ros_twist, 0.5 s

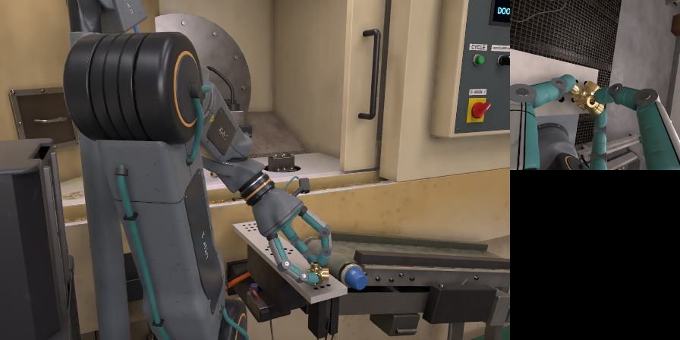R 269 13 938, 50 -44 -74, -30 -89 33, 35, tips 0 -35 146, 6 4 137, -24 23 146. Camera -68 -499 1238, 38 90 -22, 92 -39 0

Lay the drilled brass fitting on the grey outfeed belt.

twist: {linear: {x: 0.029, y: 0.021, z: 0.098}, angular: {x: 0.00, y: 0.00, z: 0.00}}
gripper: {position: 0.027}
thumb: {thumb_x: 0.000, thumb_y: -0.018, thumb_z: 0.009}
index: {index_x: 0.015, index_y: 0.009, index_z: 0.008}
middle: {middle_x: -0.022, middle_y: 0.011, middle_z: 0.015}
